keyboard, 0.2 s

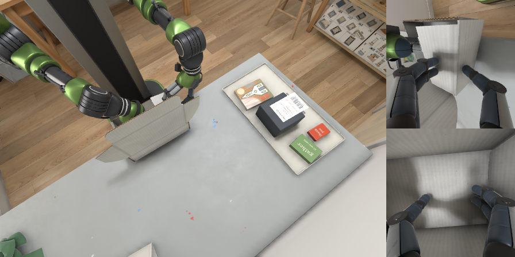R -235 696 278, 10 97 -22, -85 -3 -53, 79, tips 0 -49 146, 12 47 147, -12 48 146. L -107 635 360, -53 70 -48, 67 69 28, 45, tips 0 31 145, 12 -30 146, -12 -31 146. Base. Camera 1497, -6 92 38, 100 6 0

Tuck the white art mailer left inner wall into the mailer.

R> r2 z3 thumb 0 -2 -1 index 0 1 0 middle 0 2 1 L> a3 f5 s1 i4 q2 l7 x5 thumb 0 8 1 index 0 -5 0 middle 0 -5 1
